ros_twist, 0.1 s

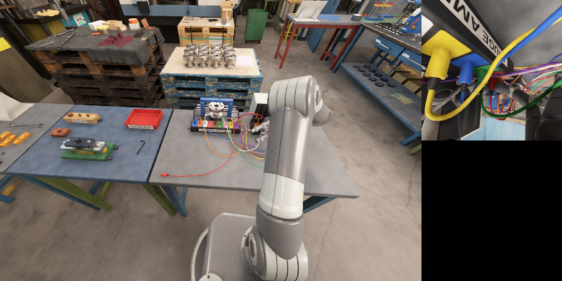R 681 -53 67, 37 67 -65, -87 49 0, 11, tips 0 -19 158, 30 125 156, 0 16 161, -30 121 161. Base. Camera 16 167 677, 63 9 -77, 14 -99 0

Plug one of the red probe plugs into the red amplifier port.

twist: {linear: {x: 0.000, y: 0.000, z: 0.000}, angular: {x: 0.00, y: 0.00, z: 0.00}}
gripper: {position: 0.000}
thumb: {thumb_x: 0.000, thumb_y: 0.100, thumb_z: -0.068}
index: {index_x: 0.000, index_y: -0.030, index_z: 0.030}
middle: {middle_x: 0.000, middle_y: -0.135, middle_z: -0.107}
ring: {ring_x: 0.000, ring_y: -0.030, ring_z: 0.030}
cmd_vel: {linear: {x: 0.000, y: 0.000}, angular: {z: 0.00}}
